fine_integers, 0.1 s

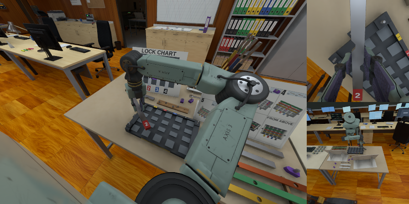R 539 279 114, 0 1 -100, 78 -62 0, 26. Base. Camera 230 37 512, 65 32 -68, 44 -90 0
53856,27899,11399,-28270,-13604,-69,2554,0,0,0

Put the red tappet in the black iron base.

53443,25256,11639,-30189,-8606,-10,1502,1,4,1
